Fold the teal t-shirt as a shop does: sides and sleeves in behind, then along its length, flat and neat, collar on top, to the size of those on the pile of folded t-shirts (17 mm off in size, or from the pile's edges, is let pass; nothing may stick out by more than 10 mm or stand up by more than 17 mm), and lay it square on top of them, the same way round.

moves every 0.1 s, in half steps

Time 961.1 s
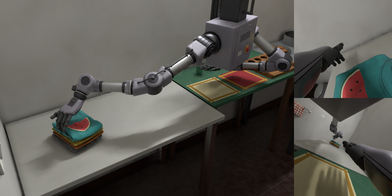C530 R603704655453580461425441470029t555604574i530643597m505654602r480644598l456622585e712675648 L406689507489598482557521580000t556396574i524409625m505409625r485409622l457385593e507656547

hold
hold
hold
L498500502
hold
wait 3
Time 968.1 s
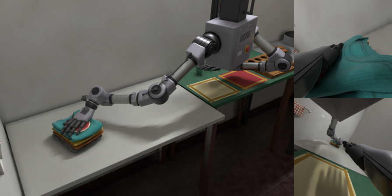C530 R603704655453580461425441470029t555604574i530643597m505654602r480644598l456622585e712675648 L409713524478594474544533584030t555396574i530357596m505346601r480356597l456378585e514673552

Lm500501501
hold
hold
Lr500501501
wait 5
Lm500500501
Ll500501501
hold
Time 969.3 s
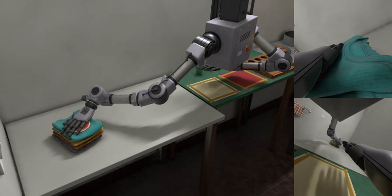C530 R603704655453580461425441470029t555604574i530643597m505654602r480644598l456622585e712675648 L409713524478594474544533584030t555396574i530357596m505346602r480355598l456378585e514673552

hold
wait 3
L502496500l500500499
L502488500
L500482500
L498478500l500500501
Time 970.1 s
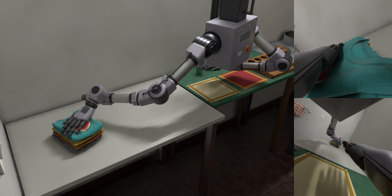C530 R603704655453580461425441470029t555604574i530643597m505654602r480644598l456622585e712675648 L410711524478594475544533584029t555396574i530357596m505347602r480356598l456378585e514672551

L498476500
L500476500r500499499l500500501
L502474500500498500500m500500499
L500472498
L498474500500498500500
